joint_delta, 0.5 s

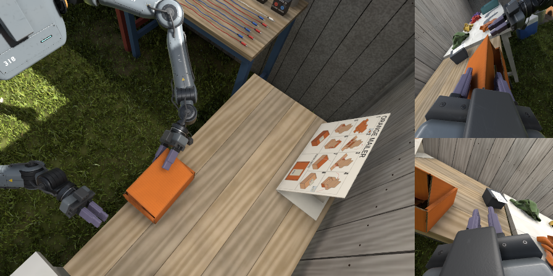R joints 14 45 -51 109 38 -28 -1, 595 -240 114, 99 5 -12, 11 -79 60, 21. L joints 83 32 -125 74 23 32 47, 617 28 119, 20 -94 -27, -80 0 -59, 51. Torso joints 364. Base. Camera 884 -201 1025, -20 41 -89, 79 61 10

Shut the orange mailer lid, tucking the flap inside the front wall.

R607525484335367583415506 L496499545475403583664515 B500500500
